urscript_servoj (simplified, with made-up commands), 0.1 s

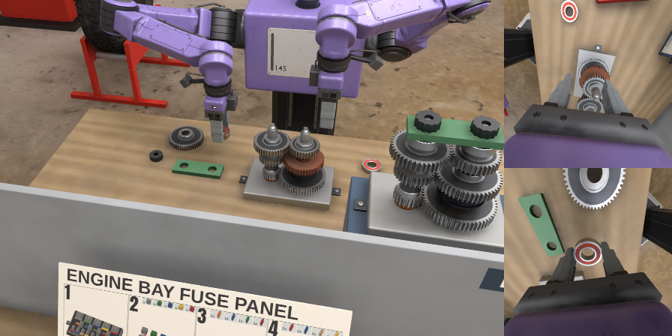R joints 124 60 68 131 -41 -103 11, 372 -185 870, 0 0 -100, -100 3 0, 48. L joints 142 27 62 96 -12 -106 -2, 451 89 1009, -1 1 -100, 100 -3 -1, 56. Torso joints 597. Base. Camera 1388 94 1662, -74 -14 -66, -18 98 -1
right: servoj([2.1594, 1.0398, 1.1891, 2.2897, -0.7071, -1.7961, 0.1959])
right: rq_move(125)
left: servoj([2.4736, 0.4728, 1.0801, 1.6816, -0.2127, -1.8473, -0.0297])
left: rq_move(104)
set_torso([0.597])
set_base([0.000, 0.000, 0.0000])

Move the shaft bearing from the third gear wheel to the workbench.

right: servoj([2.0628, 1.0772, 1.1366, 2.3401, -0.8858, -1.7055, 0.1741])
right: rq_move(152)
left: servoj([2.4210, 0.3356, 1.0963, 1.5256, -0.1941, -1.8443, -0.0436])
set_base([0.000, 0.000, 0.0002])
